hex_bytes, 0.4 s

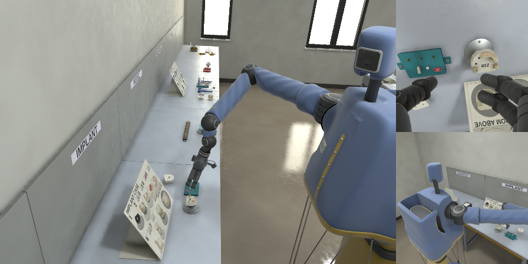R 9 1006 1399, -29 96 -3, -22 -9 -97, 72, tips 0 -55 177, 15 40 170, -15 38 167. Base. Camera 1139, 2 45 89, 100 -4 0

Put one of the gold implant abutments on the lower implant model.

7945907D6811860A22BE18008BB73480075A7CD80074E7FC800800800
